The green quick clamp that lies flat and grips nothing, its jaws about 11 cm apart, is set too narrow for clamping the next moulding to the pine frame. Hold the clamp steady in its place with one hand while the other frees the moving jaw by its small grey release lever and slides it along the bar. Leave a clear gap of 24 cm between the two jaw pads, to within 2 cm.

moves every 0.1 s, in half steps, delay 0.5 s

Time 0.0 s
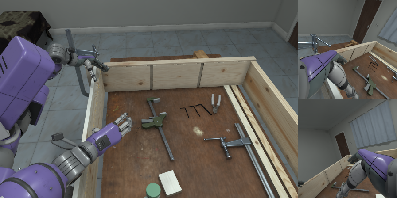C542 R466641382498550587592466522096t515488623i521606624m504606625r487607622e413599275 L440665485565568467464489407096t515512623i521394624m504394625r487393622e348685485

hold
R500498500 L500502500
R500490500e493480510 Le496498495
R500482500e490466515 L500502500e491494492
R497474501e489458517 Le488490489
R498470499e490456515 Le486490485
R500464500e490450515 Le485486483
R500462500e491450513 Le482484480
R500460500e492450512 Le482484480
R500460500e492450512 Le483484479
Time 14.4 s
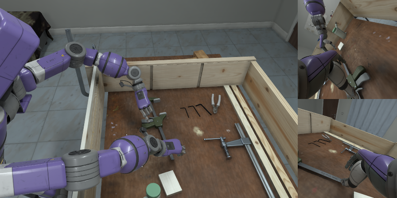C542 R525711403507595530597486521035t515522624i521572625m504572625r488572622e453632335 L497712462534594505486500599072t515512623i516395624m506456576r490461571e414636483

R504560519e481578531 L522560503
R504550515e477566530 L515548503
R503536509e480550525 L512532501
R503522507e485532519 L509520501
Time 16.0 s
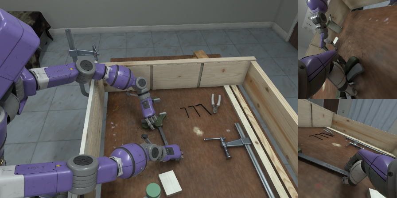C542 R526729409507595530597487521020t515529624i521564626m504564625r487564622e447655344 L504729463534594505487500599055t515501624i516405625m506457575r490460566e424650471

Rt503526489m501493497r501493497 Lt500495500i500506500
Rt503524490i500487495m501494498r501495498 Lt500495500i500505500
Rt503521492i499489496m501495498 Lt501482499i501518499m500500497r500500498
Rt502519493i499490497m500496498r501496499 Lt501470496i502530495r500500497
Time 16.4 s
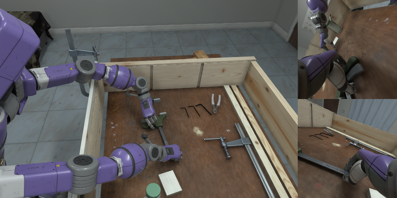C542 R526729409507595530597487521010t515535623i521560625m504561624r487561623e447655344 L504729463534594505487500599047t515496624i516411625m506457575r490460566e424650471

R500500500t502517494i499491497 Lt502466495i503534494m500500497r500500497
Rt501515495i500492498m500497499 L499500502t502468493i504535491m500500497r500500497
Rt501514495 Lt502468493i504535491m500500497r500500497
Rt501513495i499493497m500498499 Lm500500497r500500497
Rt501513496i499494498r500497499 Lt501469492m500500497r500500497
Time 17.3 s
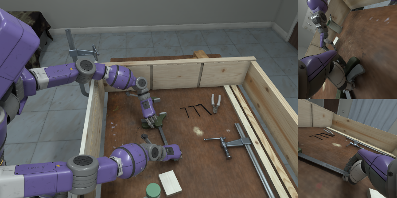C542 R526729409506595530597487522011t516534624i521559625m504561625r488560622e447655344 L504729462534594505487500599033t516486625i516419625m506457569r490460561e424650471

Rm500497499 L517500436t501465492i503530492m500499498r500499499
L519500426
L520500417
L521500415
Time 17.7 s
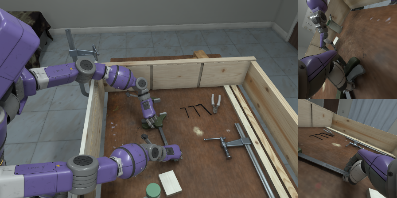C542 R526729408507595530597487521011t515534624i521559625m504561625r488560622e447655344 L504729462534594505487500599034t516487624i515421625m506457566r490459558e424650471

L521500423
L517500432
L514500444
L510500461
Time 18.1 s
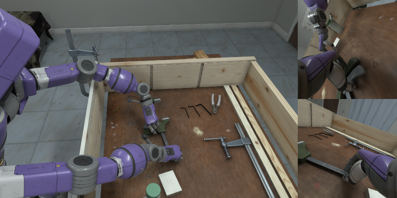C542 R526729408507595530597486521011t515534624i521559625m504561625r487560623e448655344 L507729449534594505486499599035t516489624i515423625m506456563r490458556e426649469

L507500476
Rt502513496r501494498
hold
Lt500464492m500499499r500499499
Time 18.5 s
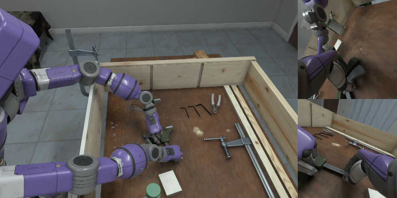C542 R526729408507595530597486521011t515534624i521559625m504561625r487560623e448655344 L511729434533594505487499599035t516489624i515423625m506456563r490458556e431648464

hold
Rt501507498i500497499m500499499r500497499 Lt500481498i502516498
Rt500501500i500501500m500501500r499500500 Lt501500500i500501500m500501501r500501501
Rt500499500r500501500 Lt500501500i500499500
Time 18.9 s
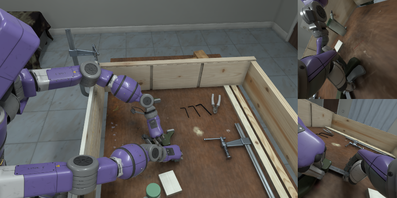C542 R526729408507595530597486521011t515534624i521559625m504561625r487560623e448655344 L512729430533594505487499599035t516489624i515423625m506456563r490458556e432648462

Rt500498500i500501500m500502500r501502500 Lt500501500i500499500
Rt500498500i500502500m500502500r501502500 Lt500498500i500499500
Rt500497500i500503500m500503500r500503500 Lt500497500i500499500
Rt500494500i500507500m500505500r500508499 Lt499500500i500493500m500501504r500501503
Rt501494500r500507499 Lt499504500i500487499m500500506r500501505
Rr500504499 Li500488499m500501507r500501505
Li500494500m500500506r500501506
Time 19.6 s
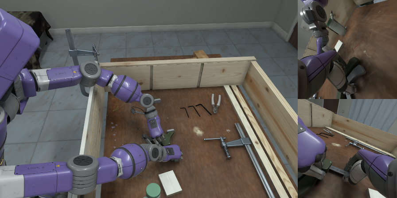C542 R526729408507595530597486521014t514532624i521561625m504563625r487562623e448655344 L512729430534594505487499599044t516497624i515420626m506456564r490458556e432648462

Lt499500500i500500501m500500504
Lt500499500m500500503r500500504
R499496497t500496500i500503500m500504500r500503500 L497494501t500504500i500496500
R501490496 L496486499t500506501i500493500m500500501
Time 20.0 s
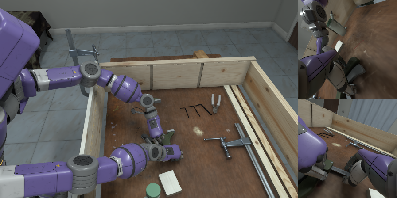C542 R526729409507595530597487521025t514527624i521567625m504567625r487569622e447655344 L512729430534594505487500599050t516499624i515412626m506457567r490459559e433648462

R500478493t500494500i500506500m500506500r500505500e510486478 L492470502i500495500
R501466491t500490500i500510500m500509500r500509500e513482467 L486456503t500506499i500494499
R505454489t500486500i500514500m500514500r500513500e515476464 L481442506t500505498i500495498
R511446488t500483500i500516500m500516500r501515500 L477432509e481440535
